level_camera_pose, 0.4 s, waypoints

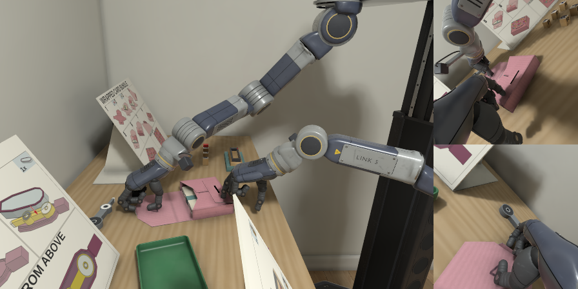R -187 430 648, -9 100 -3, -94 -10 -31, 15, tips 18 26 107, 17 68 107, 6 43 75, -10 40 67, -22 39 60. L 70 392 651, -18 98 6, 94 19 -27, 53, tips 15 0 125, 15 -92 126, 6 -44 74, -10 -40 66, -21 -39 59. Base. Camera 430, 1 35 94, 100 -2 0
R453607412491600497406490469015t500500500i500500500m500500500r500500500l500500500 L517598413482598506594519473053t500500500i500500500m500500500r500500500l500500500 B500500500

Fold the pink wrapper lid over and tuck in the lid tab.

R455608412491600497406490469012t499501500i501496499r500501499 L518599413483599505595517473052i500501500m500500499
